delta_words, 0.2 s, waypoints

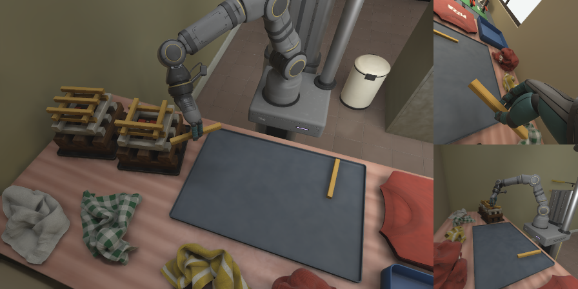R -77 584 486, 0 100 0, 34 0 -94, 11, tips 12 27 104, 18 50 105, 3 51 105. Base. Camera 790, -3 80 60, 100 3 0

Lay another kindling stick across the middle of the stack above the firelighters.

R left 59 up 20 away 35 cw 10 close 11t502517494i499489496m500495498 B500500500
